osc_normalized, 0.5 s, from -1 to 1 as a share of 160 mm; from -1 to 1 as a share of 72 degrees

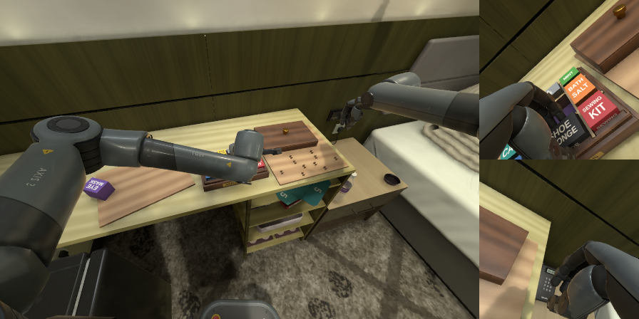R 729 -419 141, -1 1 -100, 100 0 -1, 13, tips 17 32 124, 25 62 125, 6 62 124, -13 40 66. L 569 1 63, -1 4 -100, -97 -26 0, 38, tips 16 -17 123, 26 -71 125, 6 -71 125, -13 -42 57. Base. Camera 130 1 560, 69 1 -73, 2 -100 0

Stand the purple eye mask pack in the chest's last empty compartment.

[0.000, 0.000, 0.000, 0.000, 0.000, 0.000, 0.73, 0.000, 0.000, 0.000, 0.000, 0.000, 0.000, 0.000, 0.000, 0.000, 0.000, 0.000, 0.000, -0.041, 0.238, 0.304, -0.001, -0.001, 0.041, -0.65, -0.001, 0.112, 0.001, 0.012, -0.133, 0.001, 0.000, -0.137, -0.001, -0.001, 0.007, 0.052, 0.000, 0.000, 0.000]
